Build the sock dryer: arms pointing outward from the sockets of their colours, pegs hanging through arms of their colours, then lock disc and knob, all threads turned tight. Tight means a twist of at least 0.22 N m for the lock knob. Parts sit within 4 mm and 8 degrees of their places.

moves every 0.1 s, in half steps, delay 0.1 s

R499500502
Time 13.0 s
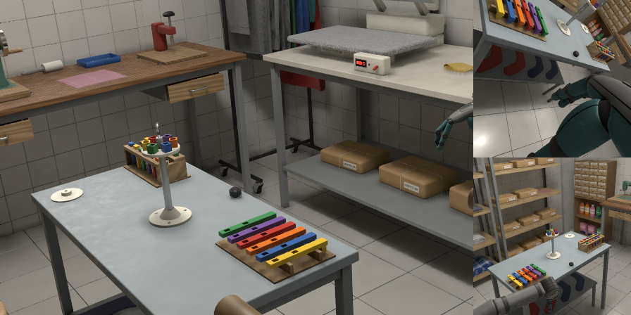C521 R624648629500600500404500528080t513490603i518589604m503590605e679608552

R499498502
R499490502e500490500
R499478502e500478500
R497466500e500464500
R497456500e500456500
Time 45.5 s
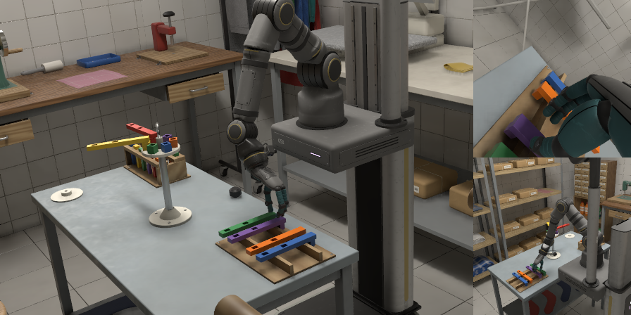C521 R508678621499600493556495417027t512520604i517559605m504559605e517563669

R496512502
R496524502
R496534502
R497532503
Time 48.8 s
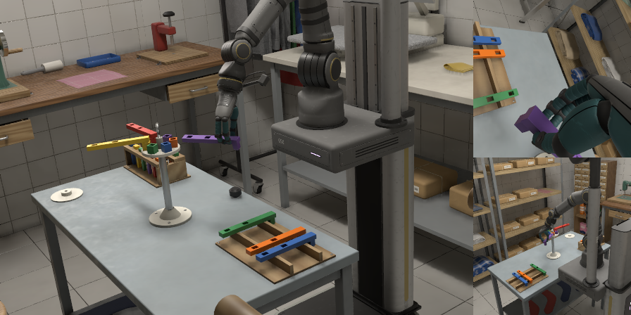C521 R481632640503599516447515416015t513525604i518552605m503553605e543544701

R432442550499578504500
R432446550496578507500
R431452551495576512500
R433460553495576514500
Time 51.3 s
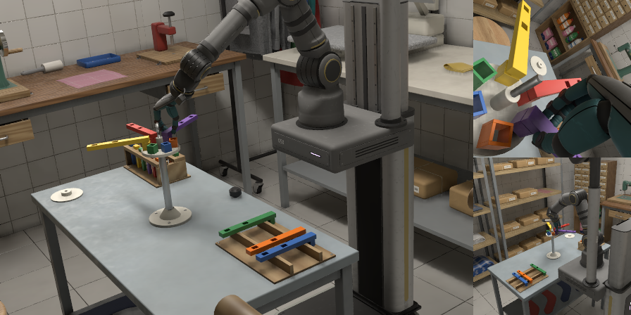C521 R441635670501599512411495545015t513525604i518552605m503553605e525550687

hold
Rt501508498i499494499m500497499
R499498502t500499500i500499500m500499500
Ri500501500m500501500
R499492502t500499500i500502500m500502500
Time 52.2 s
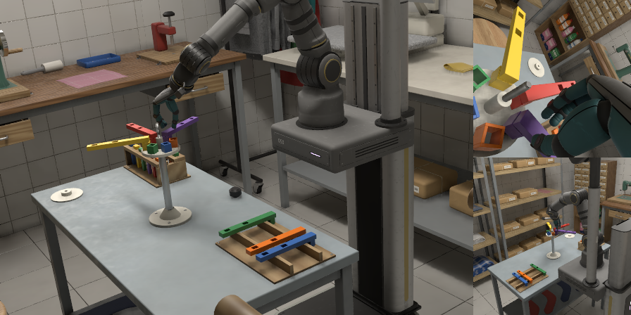C521 R441629670501599512411495545022t512522604i518556606m503557606e527549689

R554452462499514502500
R579510447499518502500i500502500
R594560436499522502500
R596580436499524502500
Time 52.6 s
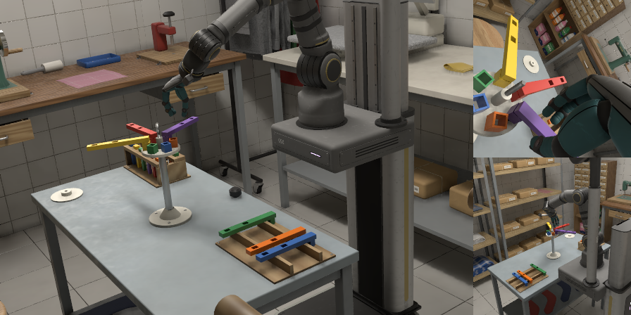C521 R451623663501599511415495553026t512520604i518559606m503559606e532547691

R595586437497524500500
R594588439497522500500
R594586439497522500500
R595586437499522502500
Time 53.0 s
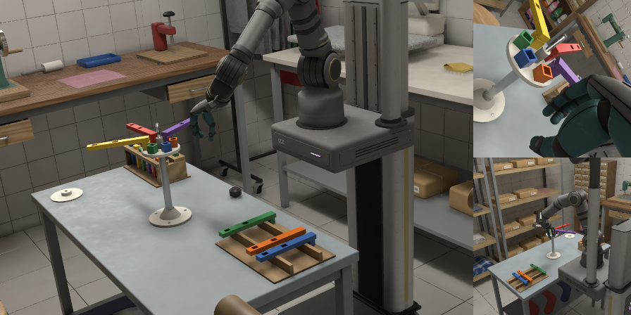C521 R468638652501600509424495564026t512520604i518559606m503559606e532549684

R594586439499524502500
R594586439499522502500
R591586439497522500500
R590588440497522500500
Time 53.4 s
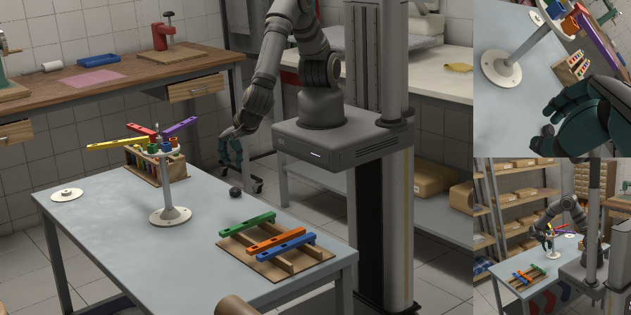C521 R485653641501600509433494574026t512520604i518559606m503559606e530554673

R582596447497520500500
R571600453499518502500
R549594469
R527576481498506499500
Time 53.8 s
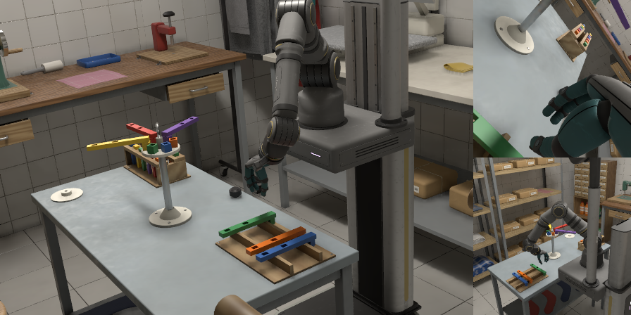C521 R499670631501600508443494582026t512520604i518559606m503559606e530564659

R511548494498502499500
hold
hold
hold
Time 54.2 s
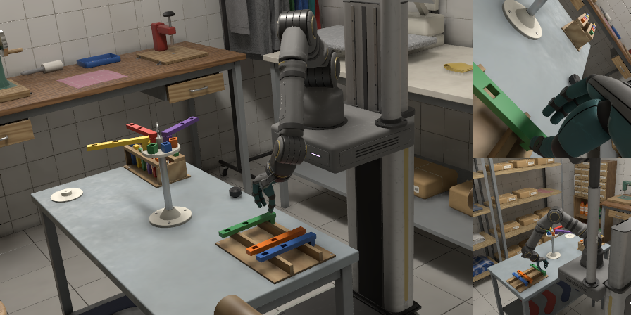C521 R502678629501600507444495583026t512520604i518559606m503559606e530572653

hold
hold
R497498503
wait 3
R494512500
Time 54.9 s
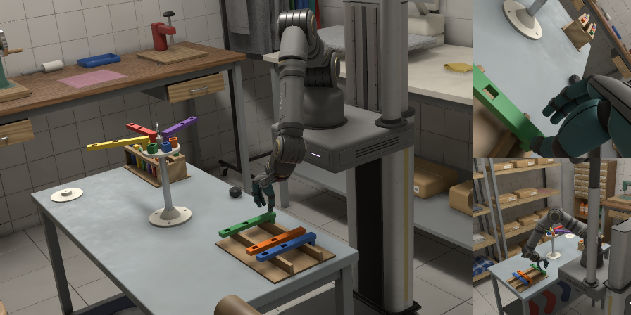C521 R502678630501600507444495583026t512520604i518559606m503559606e530571653

R494524500500498500500
R494534500
R497534500
R497524500
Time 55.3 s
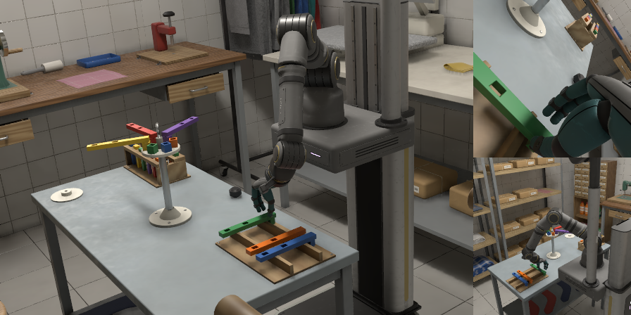C521 R501682629501600508443494582026t512520604i518559606m503559606e529574652

hold
hold
hold
Rt500502501i500496500m500496500
Rt500505501i500494500m500494500
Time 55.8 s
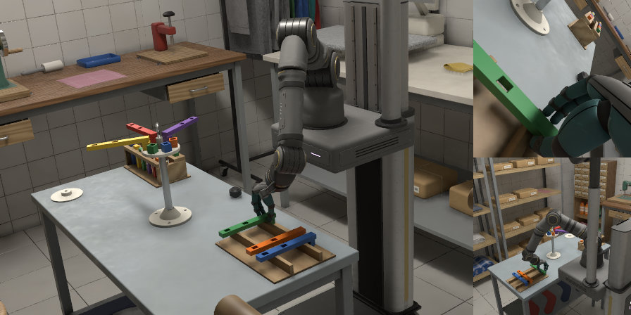C521 R501685629501600507443495582026t512520604i518559606m503559606e529576651

Rt500505500i500494500
Rt500507500i500494500m500494500
Rt500502499i500493499m500494499
Rt501506499i500496499m500498499
